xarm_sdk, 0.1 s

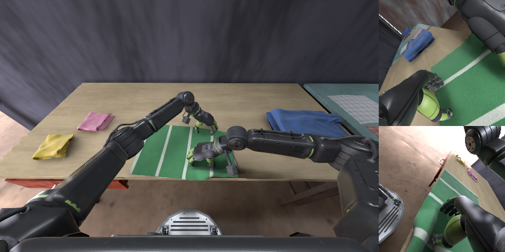R 344 -52 820, -1 0 -100, 12 99 0, 60, tips 15 9 124, 21 84 125, 4 85 125, -13 85 121, -27 87 109. L 526 -85 822, 0 0 -100, 13 99 0, 61, tips 15 -9 124, 21 -85 125, 4 -84 125, -13 -85 122, -27 -87 110. Base. Head 0 49. Camera 102 -2 1358, 66 0 -75, 0 -100 0
right.set_servo_cartesian([343.8, -52.5, 820.4, 179.8, -0.4, 173.3])
right.set_gripper_position(533)
right.move_thumb(14.8, 9.1, 124.4)
right.move_index(21.1, 84.0, 125.1)
right.move_middle(3.8, 84.5, 125.2)
right.move_ring(-12.7, 85.2, 121.2)
right.move_little(-27.3, 87.1, 109.3)
left.set_servo_cartesian([525.8, -85.0, 822.4, -179.8, -0.3, 172.4])
left.set_gripper_position(536)
left.move_thumb(14.8, -8.9, 124.4)
left.move_index(20.8, -84.6, 125.4)
left.move_middle(4.1, -84.2, 125.0)
left.move_ring(-12.8, -84.9, 121.5)
left.move_little(-27.4, -86.9, 109.5)
base.move(0.0, 0.0, 0.0)
head.move(0.0, 48.7)

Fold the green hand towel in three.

right.set_servo_cartesian([343.7, -53.3, 815.4, 179.8, -0.4, 173.3])
right.move_thumb(15.0, 9.4, 124.3)
right.move_index(21.0, 84.2, 125.1)
right.move_middle(3.8, 84.2, 125.1)
right.move_ring(-12.7, 85.2, 121.1)
right.move_little(-27.2, 87.1, 109.4)
left.set_servo_cartesian([525.9, -84.9, 818.1, -179.8, -0.2, 172.4])
left.set_gripper_position(535)
left.move_thumb(15.0, -9.4, 124.3)
left.move_index(20.8, -84.8, 125.5)
left.move_middle(4.2, -84.3, 124.9)
left.move_ring(-12.8, -85.0, 121.6)
base.move(0.0, 0.2, 0.0)
